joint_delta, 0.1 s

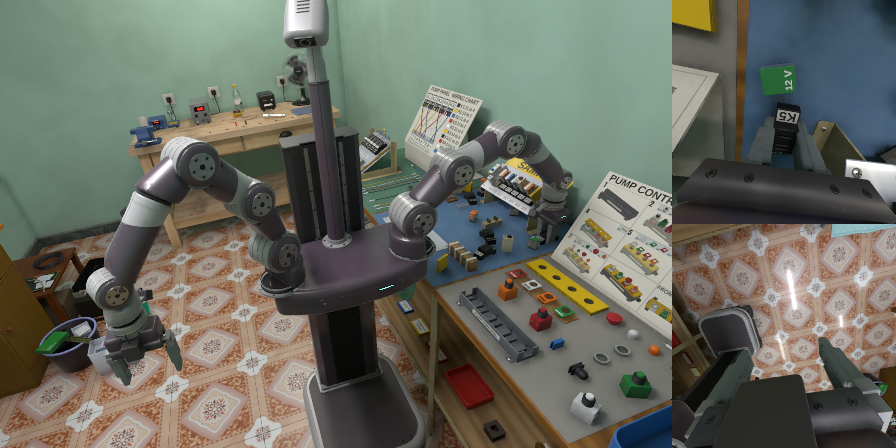R joints 60 14 14 108 0 45 -60, 240 -496 141, 0 0 -100, 0 -100 0, 94. L joints 94 48 14 73 -4 41 2, 16 698 20, -6 8 -100, -100 -5 5, 28. Torso joints 632. Base. Camera 885 -206 776, -84 19 -51, 27 96 -10

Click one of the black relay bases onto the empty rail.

R500501500499500500500500 L500485497507500512500472 B500500500
